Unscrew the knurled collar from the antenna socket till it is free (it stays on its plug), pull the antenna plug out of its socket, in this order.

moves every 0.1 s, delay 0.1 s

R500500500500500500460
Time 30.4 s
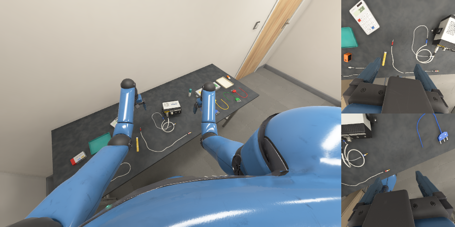C555 R557679383500600500596500530094e550644307 L441666375500600500596500529094e442626297

R497499500500501502460 L499500500
R492499500500503505460 L497499499
R482499502501507511500 L494499499500499500500
R471498503502511517500 L491500499500498500500
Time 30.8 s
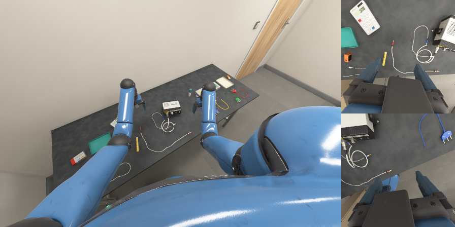C555 R554679383494600500596506526089e551643307 L440666375500600500596500530094e442626297

R466497503502513521460 L489500499500497500500
R465497503502513522463 L488500499500497500500
R465497504503513523500 L488500499500498500500
R465496505503514523500 L488499499500498500500
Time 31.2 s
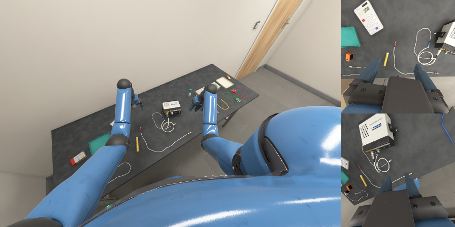C555 R538678385461591509592539506030e552645304 L434666375500600500594500534094e439626297

R466495505502514522500 L488499499500498500500
R466495505502513522500 L488499499500498500500
R466495505503513523500 L489500499500497500500
R466495505503514523500 L489500498500497500500
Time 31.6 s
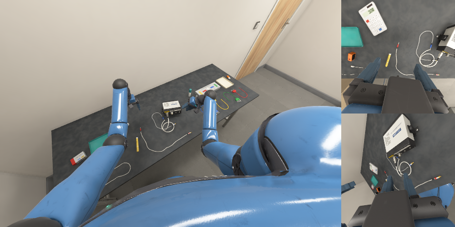C555 R522676388436573523573567490030e551648297 L429666374500600500593500537094e437626297

R467494505502514523500 L488500498500498500500
R467494505502513522500 L488500498500498500500
R467494505503514522500 L489499498500498500500
R468494505503514523500 L488499498500498500500
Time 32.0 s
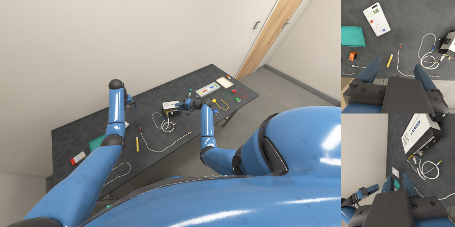C555 R508673391422548540543588480030e548652288 L424666374500600500592500540094e434626297

R475495504502511519500 L490500498500498500500
R484497503502508512500 L494500499
R492498502501504506500 L498500500500499501500
R497500500500501503500
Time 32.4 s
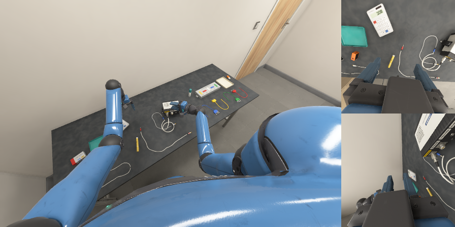C555 R500672392420531551523595478030e547653283 L421666373500600500591500542094e433626296

L500500500500500500500
R501500499
hold
L500499499
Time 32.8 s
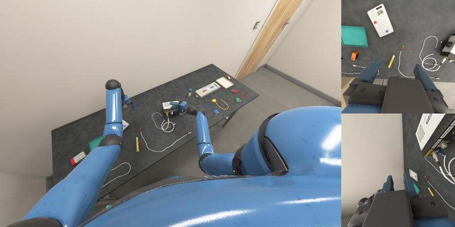C555 R500672392419530551521595478030e547653282 L421666373500600500591500542094e433626296

hold
R499499499
hold
hold
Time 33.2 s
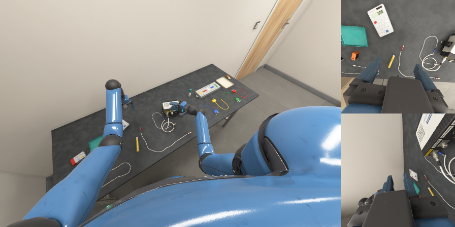C555 R500672392419530551522595478030e547653282 L421666373500600500591500542094e433626296

hold
R500502500 L500501500
R500506500e500507499 L500506500e500507500
R500512500e500514499 L500513500e500514500
R500518500e500519499 L500518500e500519500
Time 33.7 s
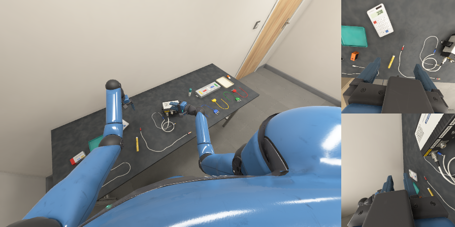C555 R500672392419530551522595478030e547653282 L421666373500600500591500542094e433626296

R500523500e500520499 L500522500e500521499
R500526500e500521499 L500526500e500522499
R500524500e500521500 L500525500e500522499
R501520500e500521500 L500521500e500521500
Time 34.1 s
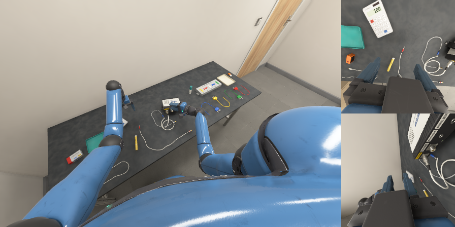C555 R499673392419530551521595478030e547653282 L421668373500600500591500542094e433626296

R501519500e500521499 L500519499e500521500
R500520500e500521499 L500519499e500521500
R500521500e500521499 L500521500e500521500
R500521500e500521499 L500521500e500521500
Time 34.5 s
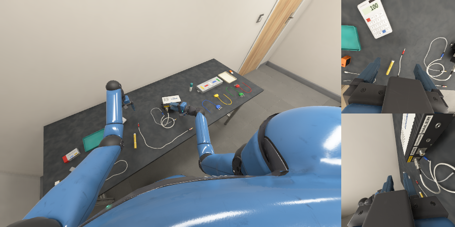C555 R500673392419530551522595478030e547652282 L421668373500600500591500542094e433625296

R500519500e500521499 L500519500e500521500
R500521500e500521499 L500521500e500521500
R500521499e500521499 L500520500e500521500
R500520499e500521499 L500520500e500521500
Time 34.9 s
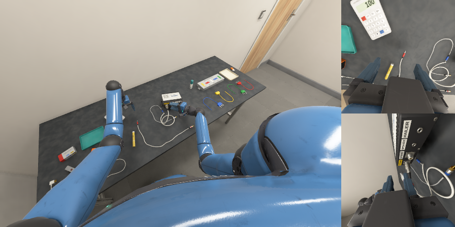C555 R500673392419530551522595478030e547652282 L421668373500600500591500542094e433625296

R500519500e500521499 L500519500e500521500
R500515500e500521500 L500516499e500520500
R500509500e500516499 L500510500e500515500
R500504500
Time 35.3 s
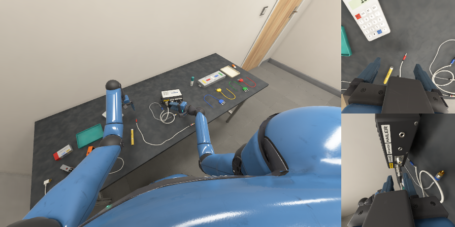C555 R500671392419530551522595478030e547653282 L421666373500600500591500542094e433626296

hold
hold
hold
hold
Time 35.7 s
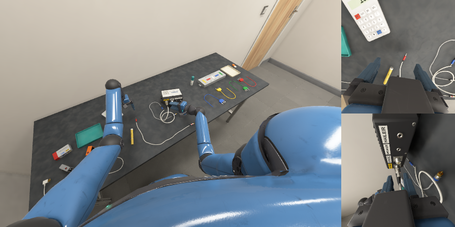C555 R500671392419530551522595478030e547653282 L421666373500600500591500542094e433626297

R495503503499502506500
R490505506498504512500
R487505508497505516500
R485504509497505517500
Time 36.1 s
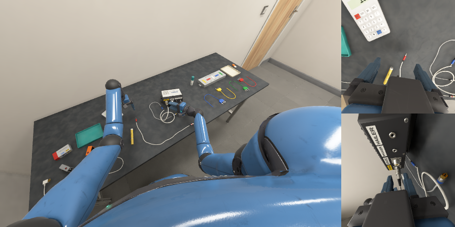C555 R496673394418519554505597475030e546653283 L421666373500600500591500542094e433626296

R487503509497505516500
R489501507498504513500
R492501505498503510500
R495500504499502507470
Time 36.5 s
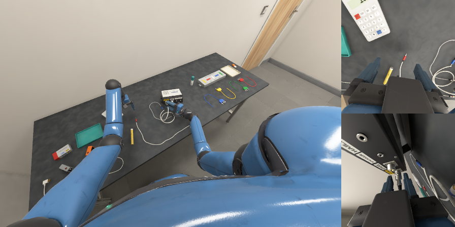C555 R491674398419504559484594471030e545652286 L421666373500600500591500542094e433626296

R498500502500501503500
hold
hold
hold
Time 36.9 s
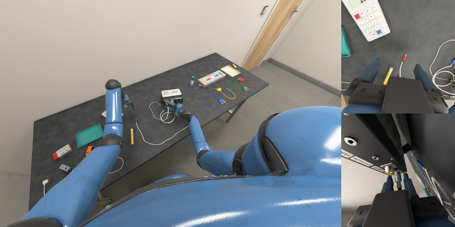C555 R490674398420502559481594471017e544652287 L421666373500600500591500542094e433626296

hold
hold
R500499500500499497500
R499499499501498493500
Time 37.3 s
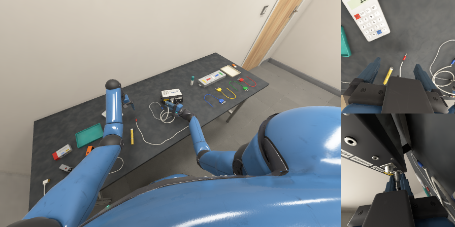C555 R490674398419502559481594471017e544652287 L421666373500600500591500542094e433626296

R499500499503496487500
R499500499504494480500
R499501499506492470500 L500500499
R499501499508489463500
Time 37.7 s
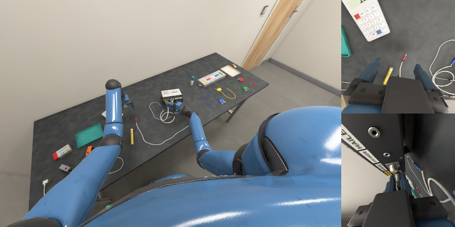C555 R490675398418521554509596475017e544652287 L421666373500600500591500542094e433626296

R500502499508488459500
R500502499508488458500
R501502499509488459500
R501501499508488459500
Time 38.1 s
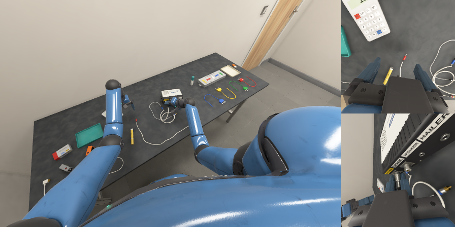C555 R491676398442567546574567495017e540649294 L421666373500600500591500542094e433626296

R502501499508488458500
R502501500508488458500
R502500500508488458500
R502500500508488458500
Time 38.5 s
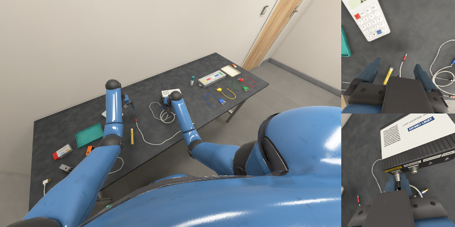C555 R492676398486586548599507515017e531646299 L421666373500600500591500542094e433626296

R502499500508488458500
R502499500508488458500
R502498500507488458500
R502498500507488458500
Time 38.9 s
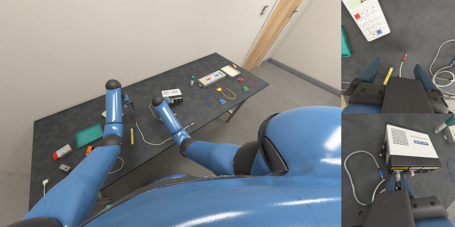C555 R493676398526577558583451528017e523644299 L421666373500600500591500542094e433626296

R502497500507488458500
R501497500507488458500
R501497500507488458500
R501496500507489459500
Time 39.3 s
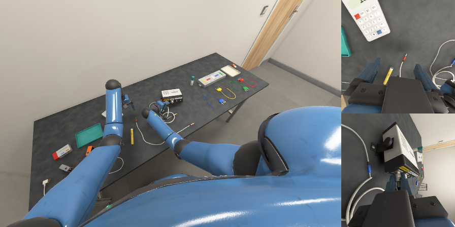C555 R494675398556535575521406529017e515642296 L421666373500600500591500542094e433626296

R500496500506491465500
R500497500505493473500
R500498500503495482500
R500498500502497489500
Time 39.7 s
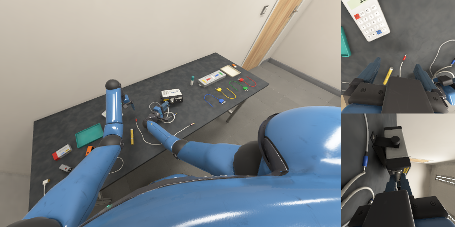C555 R494675399556506583479405522017e513642296 L421666373500600500591500542094e433626296

hold
R500499500500500499500
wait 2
R500499500500500500511
hold
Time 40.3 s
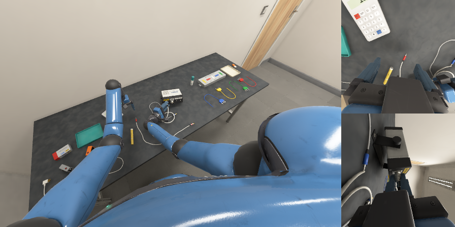C555 R494674399555502584472406521017e513641297 L421666373500600500591500542094e433626296

hold
hold
R500500499
hold
R500500499499501503500
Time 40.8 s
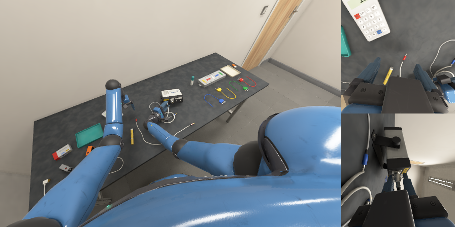C555 R494674399555502584472406520028e513641297 L421666373500600500591500542094e433626296

R501501499498503510500
R501502499496506522500
R501502499494510537500
R500503499492512546500
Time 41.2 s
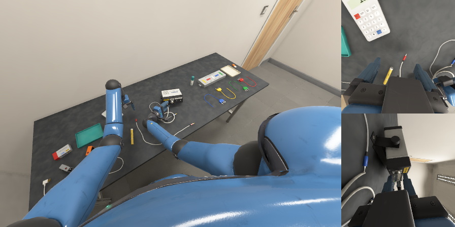C555 R494675398558520579498403526028e514642296 L421666373500600500591500542094e433626296

R499503499491513548500
R499503499490513548500
R498502499490513549500
R498502499491513548500
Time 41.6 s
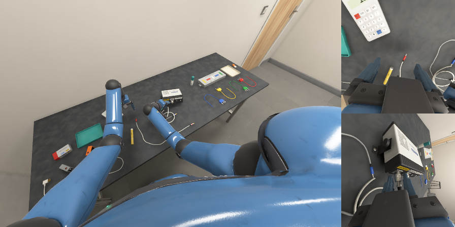C555 R493676398543563565561427531028e518643298 L421666373500600500591500542094e433626296

R497502499491513548500
R497502499491513548500
R498500500491513549500
R498500499491513549500
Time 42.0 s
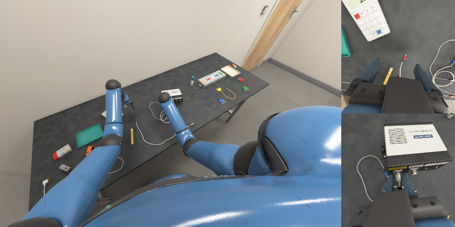C555 R492676398497586551598492519028e528646299 L421666373500600500591500542094e433626296

R497500499491512548500
R497499500491512549500
R498499500490513549500
R498499500491513547500
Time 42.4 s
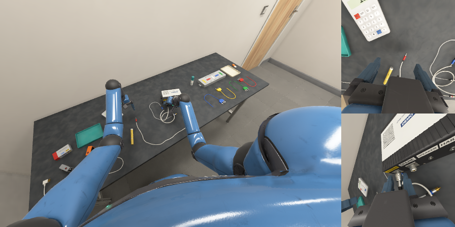C555 R490675398439565546571570494028e541650293 L421666373500600500591500542094e433626296

R499499500492512545500
R500499500492511543500
R500499501492511540500
R501499501494510532500
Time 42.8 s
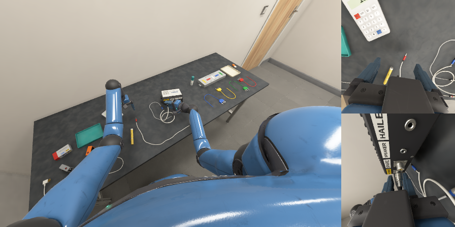C555 R490674398418522553510596476028e544652288 L421666373500600500591500542094e433626296

R501500500496506520500
R501500500498503511472
hold
hold
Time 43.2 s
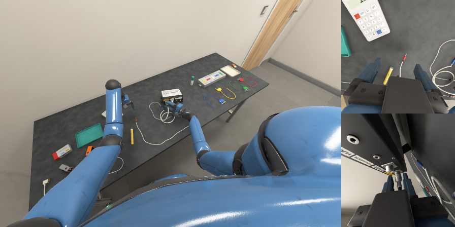C555 R490674398419502559482594471028e544652287 L421666373500600500591500542094e433626296

hold
hold
hold
R500499500501499498500
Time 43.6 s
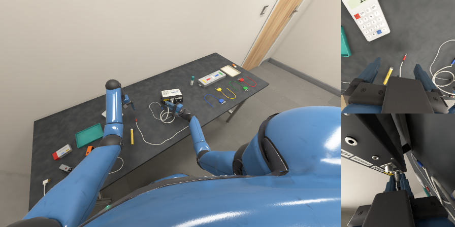C555 R490674398419502559481594471017e544652287 L421666373500600500591500542094e433626296

R500499500502498493500
R499500499503496484500
R498500498506492472500
R499501498507490464500
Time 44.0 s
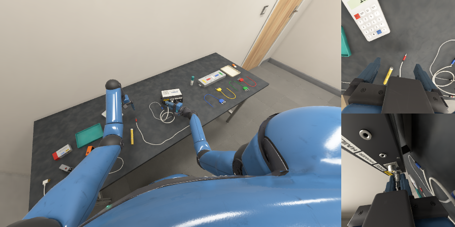C555 R490675398418521554509596475017e544652287 L421666373500600500591500542094e433626296

R500502498508489460500
R500502498509488457500
R501502498509487455500
R501502498509486454500
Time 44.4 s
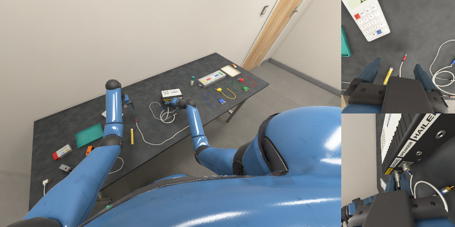C555 R491676398435560546564576490017e542650291 L421666373500600500591500542094e433626296

R502501498509486453500
R502501498509486453500
R502500498509486453500
R503500498509486453500
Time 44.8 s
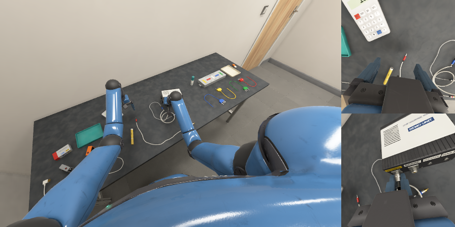C555 R492676398488586549599504516017e531646298 L421666373500600500591500542094e433626296

R503499498509486452500
R503498498508487452500
R503498498508487452500
R503497498508487452500
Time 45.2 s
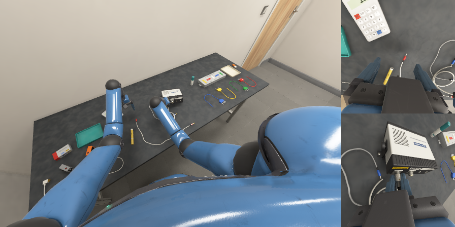C555 R494676398538568563570435530017e520644298 L421666373500600500591500542094e433626296

R502497498508487452500
R502496498508487452500
R501496498508487452500
R500496497507489459500
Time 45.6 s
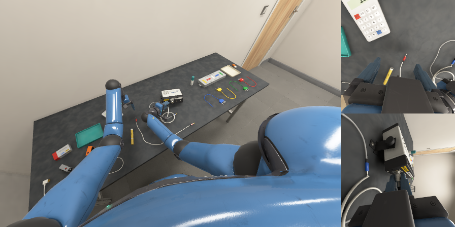C555 R494675398557521579500403525017e514642295 L421666373500600500591500542094e433626296

R500497497504493472500
R500497497502496485500
R500498497501499494500
hold
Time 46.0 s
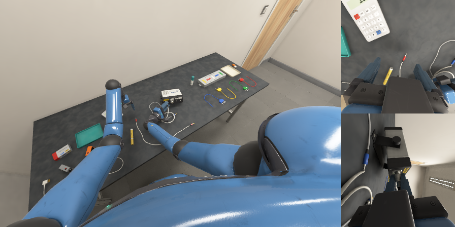C555 R494674398554502584472406520017e513642295 L421666373500600500591500542094e433626296

hold
R500498497500500500511
hold
hold
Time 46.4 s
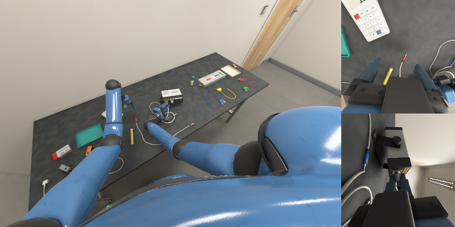C555 R494674398554502584472406521017e513642295 L421666373500600500591500542094e433626296

hold
hold
hold
R501502499
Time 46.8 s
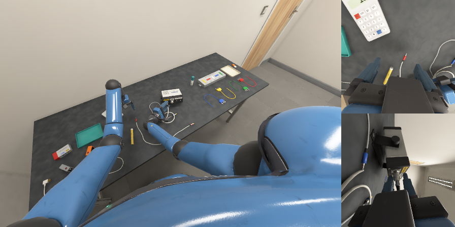C555 R493674398554502584472406520028e513642296 L421666373500600500591500542094e433626297

R501502500499502506500
R501502500497505516500
R501502500494508530500
R501503499492511542500
